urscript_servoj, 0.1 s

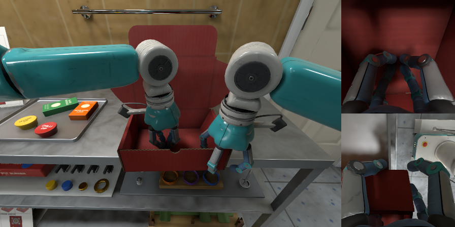R joints 38 25 -51 105 44 -103 -70, 378 -120 779, 2 0 -100, -72 70 -2, 50, tips 0 -33 122, 28 0 122, 0 31 123, -38 0 123. L joints 58 15 -65 80 55 -84 -64, 442 12 776, 6 -8 -100, 69 72 -1, 12, tips 0 13 123, 13 0 123, 0 -13 123, -13 0 123. Torso joints 445. Base. Head 0 34. Camera 163 0 1057, 83 0 -56, 0 -100 0
servoj([0.6617, 0.4379, -0.8821, 1.8279, 0.7725, -1.8009, -1.2268]) # right
rq_move(153) # right
set_thumb([0.000, -0.033, 0.122]) # right
set_index([0.028, 0.000, 0.122]) # right
set_middle([0.000, 0.031, 0.123]) # right
set_ring([-0.038, 0.000, 0.123]) # right
servoj([1.0045, 0.2628, -1.1265, 1.3942, 0.9559, -1.4732, -1.1201]) # left
rq_move(231) # left
set_thumb([0.000, 0.013, 0.123]) # left
set_index([0.013, 0.000, 0.123]) # left
set_middle([0.000, -0.013, 0.123]) # left
set_ring([-0.013, 0.000, 0.123]) # left
set_torso([0.445])
set_base([0.000, 0.000, 0.0000])
set_head([-0.0008, 0.6002])

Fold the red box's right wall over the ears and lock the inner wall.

servoj([0.6632, 0.4315, -0.8824, 1.8232, 0.7701, -1.8031, -1.2187]) # right
rq_move(154) # right
set_thumb([0.000, -0.030, 0.123]) # right
set_index([0.029, 0.000, 0.124]) # right
set_middle([0.000, 0.033, 0.124]) # right
set_ring([-0.038, 0.000, 0.124]) # right
servoj([0.9824, 0.2582, -1.1402, 1.3672, 0.9538, -1.4484, -1.1359]) # left
rq_move(226) # left
set_thumb([0.000, 0.015, 0.124]) # left
set_index([0.044, 0.000, 0.130]) # left
set_base([0.000, 0.000, 0.0005])
